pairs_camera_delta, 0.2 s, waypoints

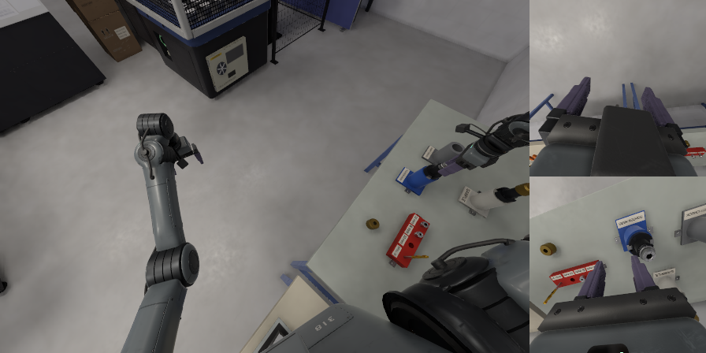R 683 -32 657, 0 43 90, 76 -59 27, 47. L -292 -43 662, 0 43 90, 89 -41 19, 94. Camera 800, 0 -43 -90

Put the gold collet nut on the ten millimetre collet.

R: position x=-40 y=+40 z=+9 rotation rx=+0.0 ry=-4.5 rz=-8.4 grip=+19 | L: position x=+0 y=+0 z=+0
